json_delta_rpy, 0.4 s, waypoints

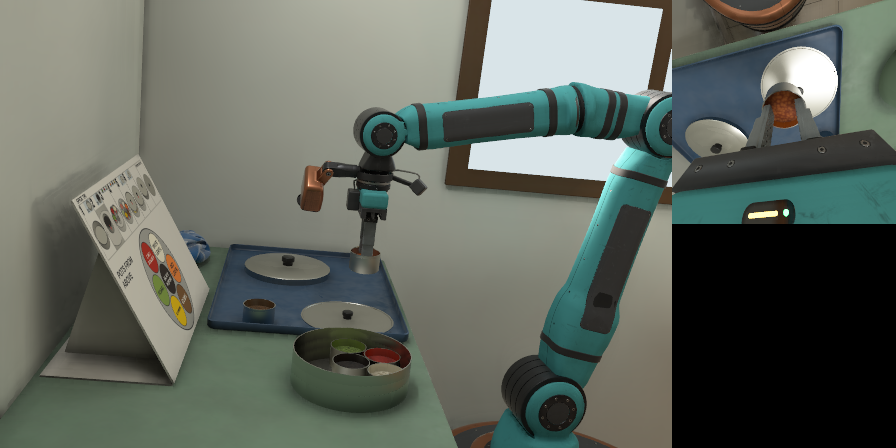R 462 74 134, 0 -1 -100, -9 100 -1, 31. Camera 515 1439 511, 1 -97 -24, -99 -3 10

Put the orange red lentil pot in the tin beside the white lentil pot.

{"arm": {"position": {"x": 6.1, "y": 130.3, "z": 0.0}, "rotation": {"roll": 0.4, "pitch": -0.2, "yaw": 18.3}, "grip": 0.31}}
